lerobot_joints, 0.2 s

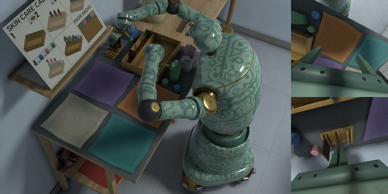R joints 122 21 -100 69 -122 90 -149, 739 -149 79, 37 -5 -93, 14 99 1, 4. L joints 147 45 -93 126 162 -114 119, 406 162 187, 0 0 -100, 0 100 0, 110. Torso joints 125. Base. Camera 120 1198 1481, 18 -58 -79, -95 -31 1
{"right_j1.pos": 122.3, "right_j2.pos": 21.3, "right_j3.pos": -100.5, "right_j4.pos": 68.8, "right_j5.pos": -122.4, "right_j6.pos": 89.9, "right_j7.pos": -149.4, "right_grip.pos": 4, "left_j1.pos": 147.3, "left_j2.pos": 45.1, "left_j3.pos": -93.0, "left_j4.pos": 126.2, "left_j5.pos": 162.4, "left_j6.pos": -114.3, "left_j7.pos": 119.3, "left_grip.pos": 100, "t1.pos": 124.7, "forward.pos": 0.0, "left.pos": 0.0, "turn_left.pos": 0.0}

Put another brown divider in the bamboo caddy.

{"right_j1.pos": 124.8, "right_j2.pos": 20.6, "right_j3.pos": -100.4, "right_j4.pos": 67.2, "right_j5.pos": -120.9, "right_j6.pos": 92.1, "right_j7.pos": -151.8, "right_grip.pos": 0, "left_j1.pos": 147.3, "left_j2.pos": 45.1, "left_j3.pos": -93.0, "left_j4.pos": 126.2, "left_j5.pos": 162.3, "left_j6.pos": -114.3, "left_j7.pos": 119.3, "left_grip.pos": 100, "t1.pos": 124.8, "forward.pos": 0.2, "left.pos": 0.0, "turn_left.pos": 0.0}
